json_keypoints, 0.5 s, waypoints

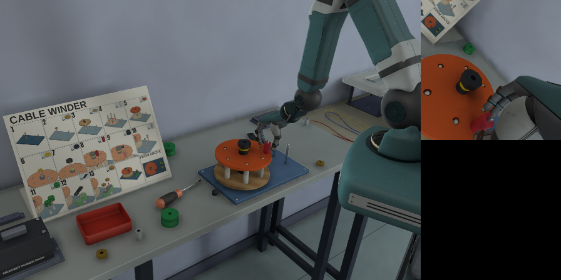R 432 -151 136, 2 -4 -100, 93 -37 3, 34, tips 15 22 124, 24 71 125, 7 71 125. Base. Camera 41 937 787, 42 -76 -49, -86 -50 3
{"arm": {"points": [429.6, -146.1, 255.6, 406.9, -140.6, 134.9, 457.2, -160.9, 136.7], "thumb": [15.4, 22.1, 124.4], "index": [23.9, 71.2, 125.1], "middle": [6.9, 71.5, 125.3]}, "base": [0.0, 0.0, 0.000]}

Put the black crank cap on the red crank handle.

{"arm": {"points": [436.7, -135.8, 279.1, 421.4, -134.1, 158.8, 454.3, -146.2, 159.6], "thumb": [15.9, 33.4, 122.2], "index": [23.4, 67.0, 124.6], "middle": [5.9, 66.8, 123.8]}, "base": [0.0, 0.0, -0.001]}
